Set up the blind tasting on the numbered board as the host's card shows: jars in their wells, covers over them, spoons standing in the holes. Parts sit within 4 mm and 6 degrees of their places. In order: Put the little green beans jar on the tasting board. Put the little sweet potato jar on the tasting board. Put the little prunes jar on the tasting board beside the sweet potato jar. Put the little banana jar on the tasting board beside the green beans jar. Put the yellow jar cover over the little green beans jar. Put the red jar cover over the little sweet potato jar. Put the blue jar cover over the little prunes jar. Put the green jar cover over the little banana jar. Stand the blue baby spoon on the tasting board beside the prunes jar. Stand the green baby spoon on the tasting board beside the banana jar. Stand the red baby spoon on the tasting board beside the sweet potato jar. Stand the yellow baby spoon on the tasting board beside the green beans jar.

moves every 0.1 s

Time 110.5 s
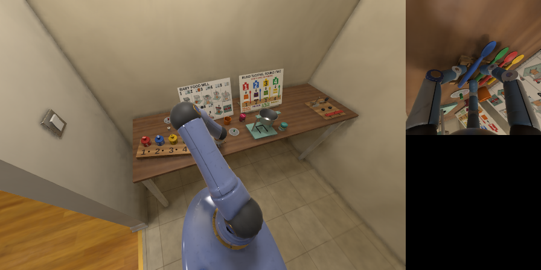C550 R526686398502586552472451582030t500475648i519511646m481511647e489571328 E486550

R500480487t500499500e500482486
R500482488t500502499
R499486492t500503499
R500491495
R500496497
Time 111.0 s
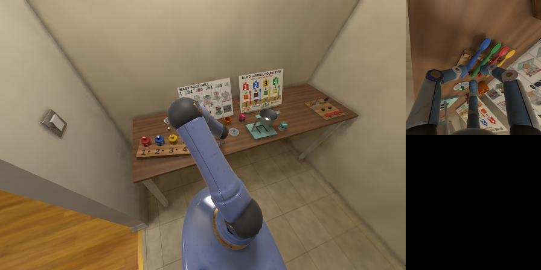C550 R526678393502585552472451582029t500477647i519511646m481511647e490563322 E486550

hold
hold
hold
R500506504500501500500
R501513509
R501517511500501500500
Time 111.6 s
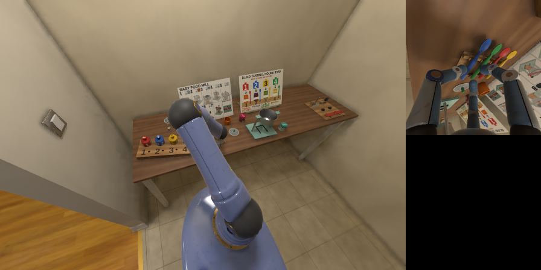C550 R526681395503586552473451583029t500477647i519511646m481511647e490565324 E486550

R501517511
R501514509
R501510507
R500505503
R500501500
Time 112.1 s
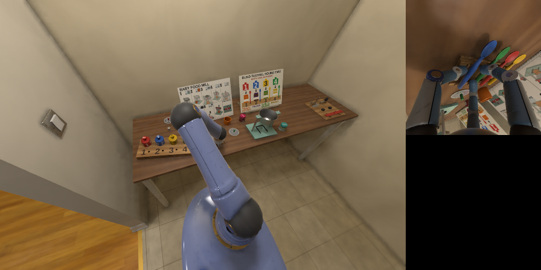C550 R526688400503586552473451583028t500478646i519511646m481511647e489572329 E486550

hold
hold
R500501500
R501502499t500502500i498499500m502499500
Rt500504500i496498500m504498500
Rm504498500
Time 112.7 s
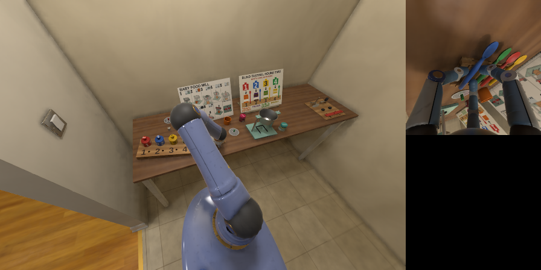C550 R527688399503586552473451583023t500482646i517510646m483510647e489572329 E486550

Rt500503501i496498500m504498500
Rt500504501i496498500m504498500
Rt500499500i496497500m504497500
Ri496497500m500499500
Ri495496500
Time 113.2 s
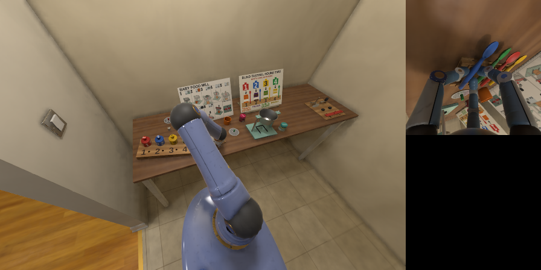C550 R527688399503586552473451583017t500482647i513508647m486508647e489572329 E486550

R500500500i495496500
Ri495496499
Ri494495499
Ri498497499m501500500
Rt500504499i497496498m505497498
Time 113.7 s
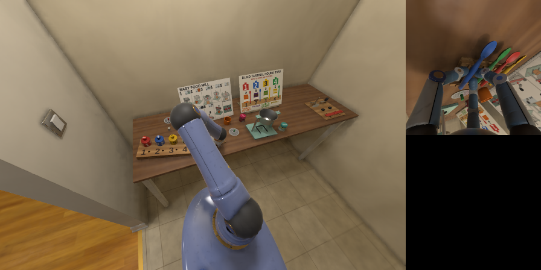C550 R527688399503586552473451583014t500481646i507506647m486508647e489572329 E486550

hold
Rm505497498
Ri498496498m502498499
hold
hold
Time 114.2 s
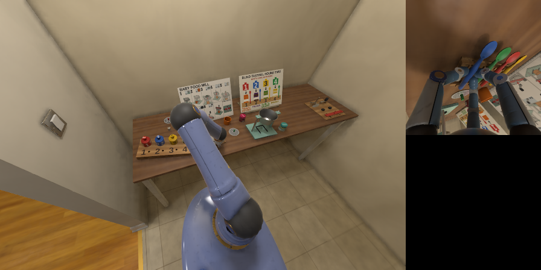C550 R527688399503586552473451583011t500482647i507506647m489507646e489572329 E486550

hold
hold
hold
Ri499495498m500498499
hold
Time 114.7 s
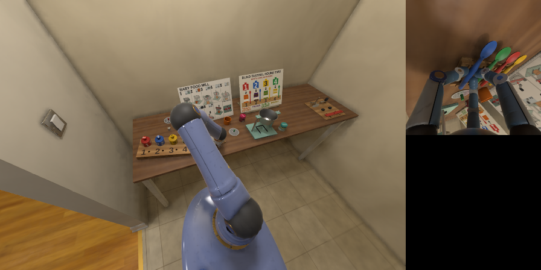C550 R527688399503586552473451583011t500482647i507506646m489507646e489572329 E486550

hold
hold
hold
hold
hold
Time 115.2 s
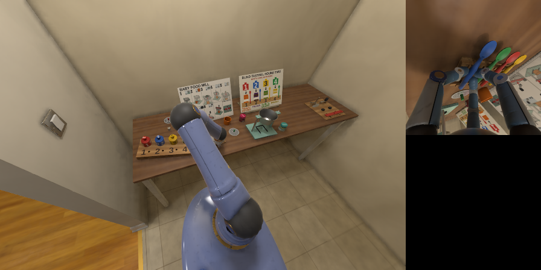C550 R527688399503586552473451583011t500482647i507506646m489507645e489572329 E486550

hold
hold
hold
hold
hold
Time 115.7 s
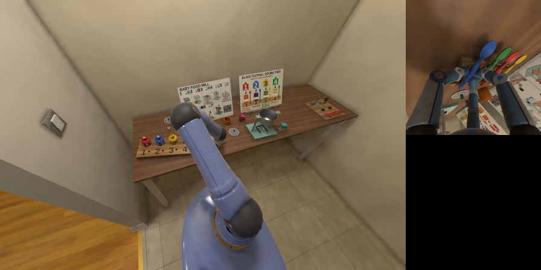C550 R527688399503586552473451583011t500482647i507506646m489507645e489572329 E486550

hold
hold
hold
hold
hold
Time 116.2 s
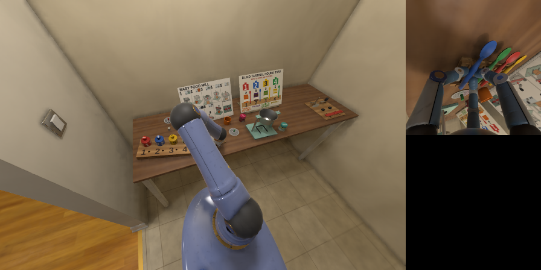C550 R527688399503586552473451583011t500482647i507506646m489507645e489572329 E486550

hold
hold
hold
hold
hold
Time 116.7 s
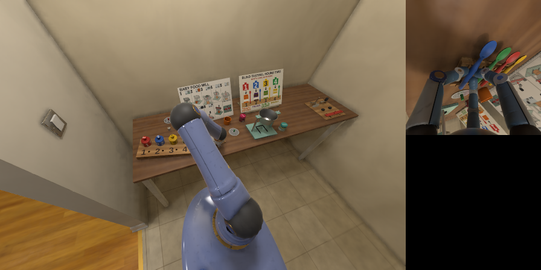C550 R527688399503586552473451583011t500482647i507506646m489507645e489572329 E486550

hold
hold
hold
hold
hold
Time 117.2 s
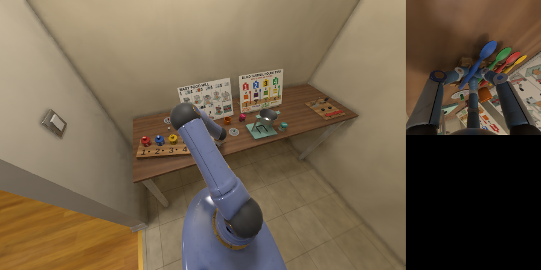C550 R527688399503586552473451583011t500482647i507506646m489507645e489572329 E486550

hold
hold
R500499500
R500491500e501493495
R498482501500500499500e503485491
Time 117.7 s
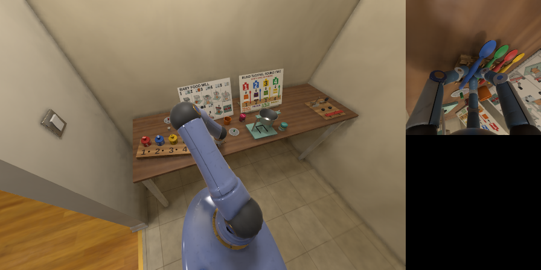C550 R527685399503586552473451583011t500481647i507505646m489506645e489571328 E486550

R491480503501496496500
R483482506501491493500
R479485507502486489500
R479488506503483486500
R480490506503482484500
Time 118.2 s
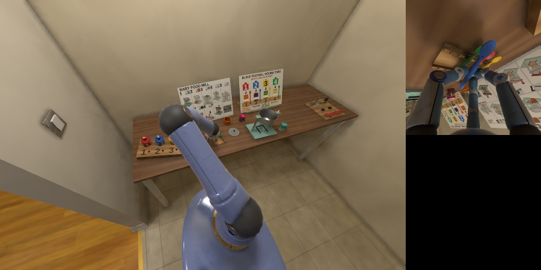C550 R518677402506583555450455574011t500481647i507505646m489506645e484567320 E486550

R481491506502482484500
R481491505502482483500e474512481
R481491505502483483500e473514480
R480491505502483483500e477513481
R481491504502483483500
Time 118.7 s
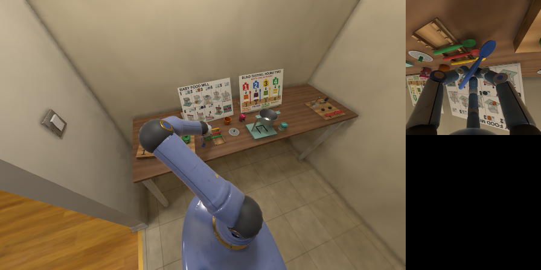C550 R506672405513577562414477546011t500481647i507505646m489506645e471572310 E486550

R481491504501483482500
R480490504501483482500
R481491503501484481500
R481491502501484481500
R480491502500484481500e492503486
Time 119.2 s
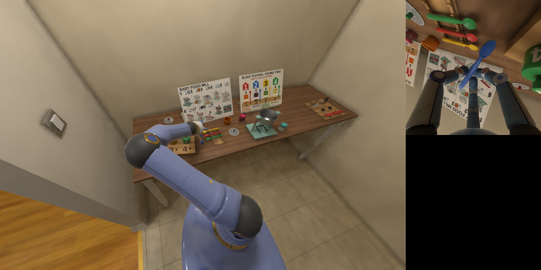C550 R496667407518571568402510516011t500481647i507505646m489506645e463576301 E486550

R481492501499485481500e500493492
R481494500499486481500e520473507
R480492500499485481500e531465515
R479489500499485481500
R479491498499486480500
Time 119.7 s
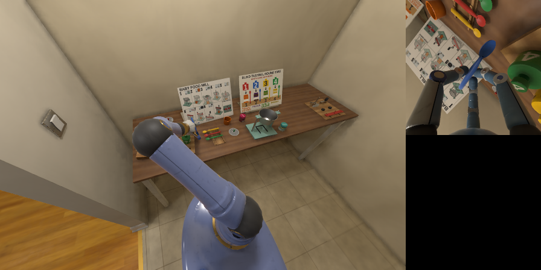C550 R485662407524564573412546488011t500481647i507505646m489506645e472565303 E486550

R479494497498487480500
R480494497498487480500
R481495496497487479500
R479496494497487479500
R480496493497488479500
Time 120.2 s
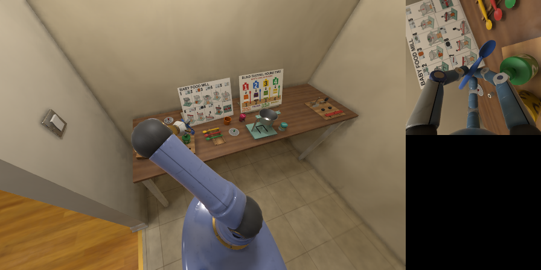C550 R473659405529556577443575467011t500481647i507505646m489506645e472564302 E486550

R480497492497488479500
R480498492497488479500
R481499491497489478500
R482499490497489478500
R482499489496490478500
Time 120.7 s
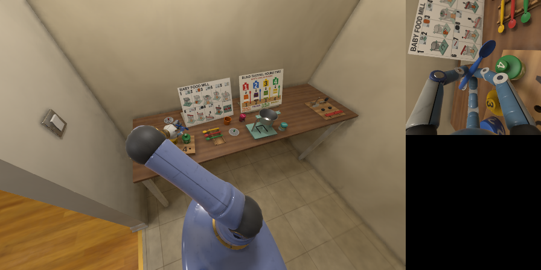C550 R463657399534548581486588454011t500481647i507505646m489506645e468568300 E486550

R482499488496490478500
R482501488496490478500
R482501487496491478500
R483500486495492478500
R484500486495492478500
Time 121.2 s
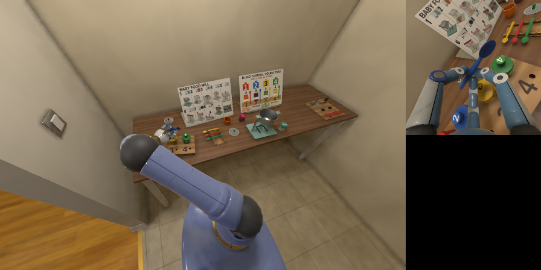C550 R453657392538540583531579448011t500481647i507505646m489506645e464572297 E486550

R485501486495492477500i499497499m499498500
R484502485495492477500
R484501485495493477500
R485501485494494477500
R485501485494494477500
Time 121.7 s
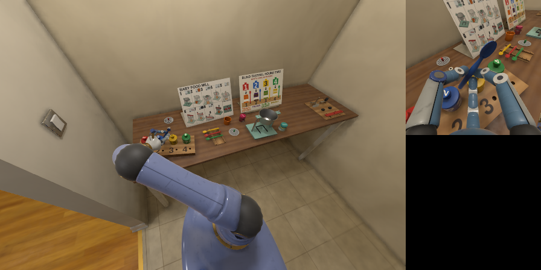C550 R445658384542531585569551448011t500481647i507505646m488506645e459578294 E486550

R485502485494494477500
R486502485494495477500
R487503484494496478500
R487504484494496479500
R489508487495497483500
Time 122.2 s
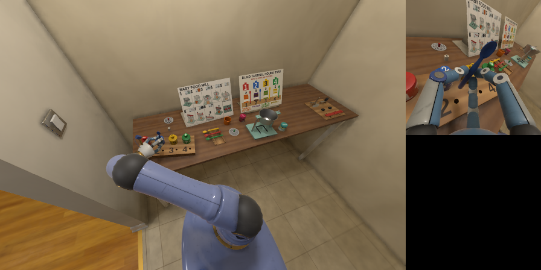C550 R437659375546522586586512451011t500481647i507505646m488506645e455586291 E486550

R491513490497498487500
R495515495498498491500
R499515498499499495500
R501510500
hold
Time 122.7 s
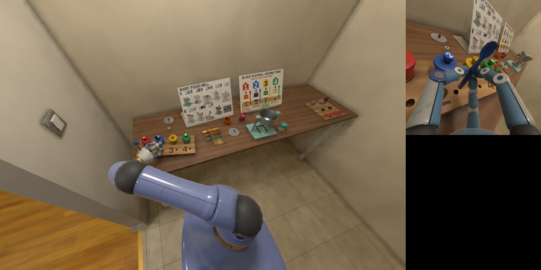C550 R436666373547519586588500452011t500481647i507505646m488506645e453594290 E486550

hold
hold
R500501500499498501500
R500503500499497501500
R501504500500496501500
R502505500500495502500
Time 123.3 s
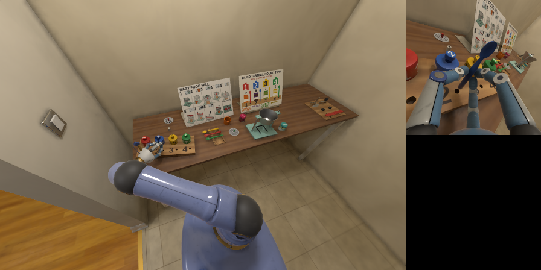C550 R435667373543520588590501456011t500481647i507505646m488506645e453593289 E486550

R502505500499496502500
R502505499499496502500
R501505500499495502500
R502505500499496501500
R501506500
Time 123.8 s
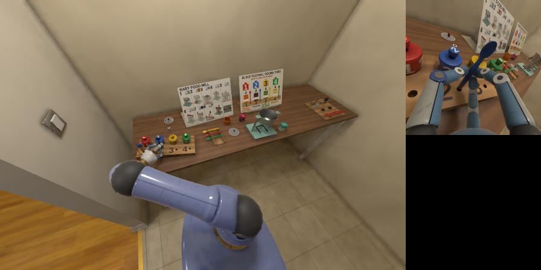C550 R436670373535522591593503464011t500481647i507505646m488506645e453591288 E486550

R500506500500499500500
R500505500
R500505500
R500505500
R500506500
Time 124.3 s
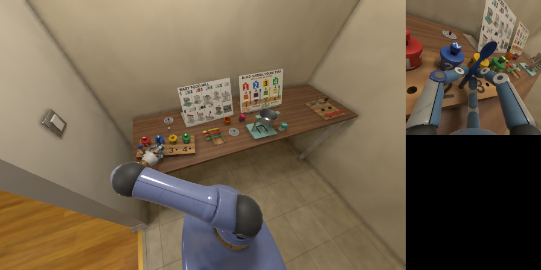C550 R436674373534522591593503464011t500481647i507505646m488506645e452593288 E486550

R500506500
R500505500
R501505500
R501505500
R500504500
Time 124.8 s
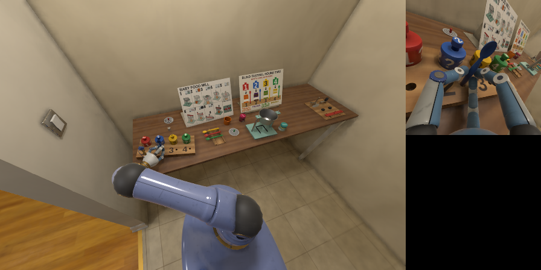C550 R436677373534522591593503464011t500481647i507505646m488506645e452596289 E486550

hold
hold
Rt500504498m500499500
Rt500502499i500499500m500499500
Rt500499500i501500500m499500500
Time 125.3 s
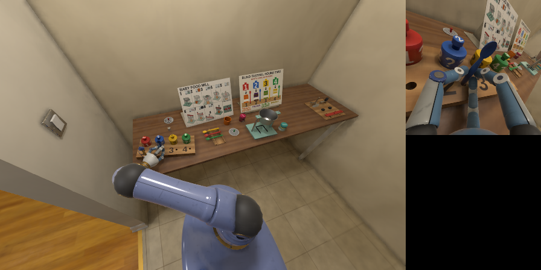C550 R436677373534522591593503464012t500481647i507506646m488506646e452596289 E486550

Rt500499500i501501500m499501500
Rt500498500i502501500m498501500
Rt500498500i503501500m497501500
Rt500497500i503501500m497502500
Rt500499500i506503500
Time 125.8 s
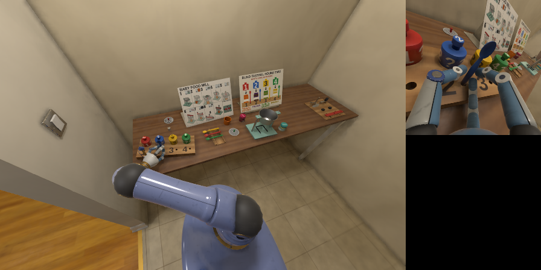C550 R436677373534522591593503464018t500478647i509507646m485507646e452596289 E486550

Rt500502500i507503501m498502501
hold
hold
R500499500i502501500
Rm499501500
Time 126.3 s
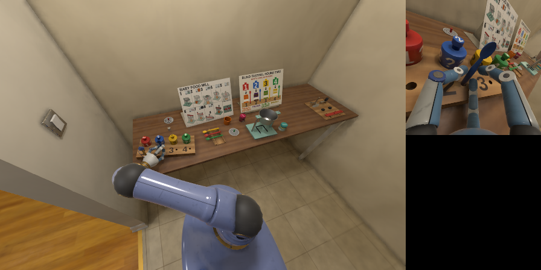C550 R436677373534522591593503464023t500480647i516510647m484509646e452596289 E486550

R500499499
R500499498
hold
hold
R500500500
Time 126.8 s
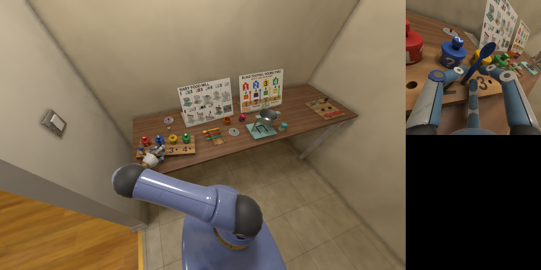C550 R436677373534522591593503464024t500480647i517510647m483510646e452596288 E486550

hold
R500500499
R497498491
R493496481t500499499i501500499m499501500
R493491479500500502500t500498499i503501499m498501500
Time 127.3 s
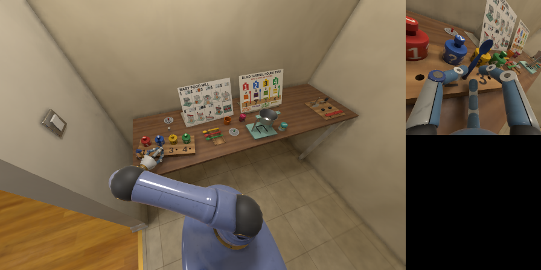C550 R434676367534523591593504465025t500479647i517510646m482510646e451595286 E486550

R495486483500501504500i503501500
R498476492501503510500
R502467500501505519500
R505465505501507525500
R506468508501508527500
